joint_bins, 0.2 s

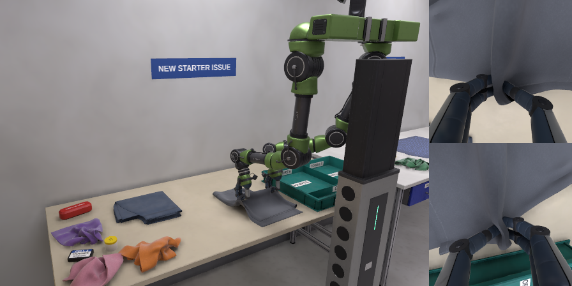R joints -42 13 66 20 -101 42, 385 82 69, 18 0 -98, 98 0 18, 0, tips 0 -7 141, 12 9 144, -12 10 145. L joints 11 -5 88 -6 -111 -12, 386 287 69, 18 0 -98, -98 0 -18, 1, tips 0 8 141, 12 -10 144, -12 -10 144. Torso joints 839. Base. Camera -835 1186 815, 82 -49 -28, -51 -86 0

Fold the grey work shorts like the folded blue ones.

127 127 130 127 128 129 0 128 128 128 128 128 128 128 128 128 128 128 129 128 127 128 0 128 128 128 128 128 128 128 128 128 128 128 128 128
